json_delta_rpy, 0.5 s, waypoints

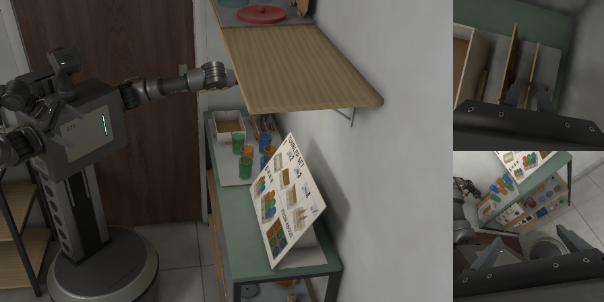R 290 -134 1203, 36 58 -73, 55 -77 -34, 110. L 410 781 870, -29 27 -92, 68 73 0, 30. Base. Camera 1446 -754 1964, -52 63 -57, 77 64 0

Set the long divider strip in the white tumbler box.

{"right": {"position": {"x": 0.1, "y": 0.2, "z": -0.1}}, "left": {"position": {"x": -0.3, "y": 0.9, "z": -0.2}, "rotation": {"roll": -0.3, "pitch": 0.4, "yaw": 0.0}, "grip": 0.03}, "base": {"forward": -0.1, "left": 0.0, "turn_left": 0.0}}
